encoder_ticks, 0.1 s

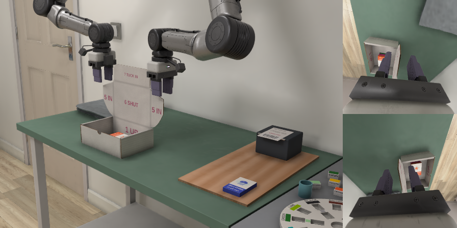R joints -27 37 -74 132 -17 -89 -14, -31 -119 1019, 0 0 -100, -100 -2 0, 40. L joints -27 53 -74 135 -15 -79 -5, -35 203 1019, 0 0 -100, 100 2 0, 40. Torso joints 653. Base. Camera -997 -1097 1339, 69 67 -28, 70 -72 1
1741,2472,1208,3546,1860,1030,1885,40,1742,2651,1202,3582,1881,1153,1988,40,653,0,0,2048

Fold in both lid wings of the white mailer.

1751,2466,1215,3491,1873,1077,1892,0,1767,2636,1189,3524,1892,1190,1999,0,653,0,0,2048
